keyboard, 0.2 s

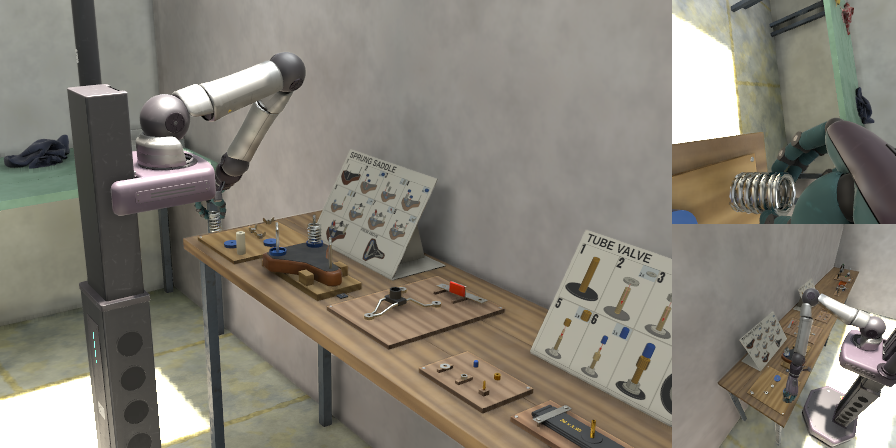R -373 777 2405, 13 88 46, -96 0 27, 33, tips 16 22 124, 24 70 126, 6 70 125, -10 40 60, -21 40 54. Base. Camera 867, 0 32 95, 100 1 0

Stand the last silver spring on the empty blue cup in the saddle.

> d24 r29 s27 k1 e5 x15 little 0 1 -1
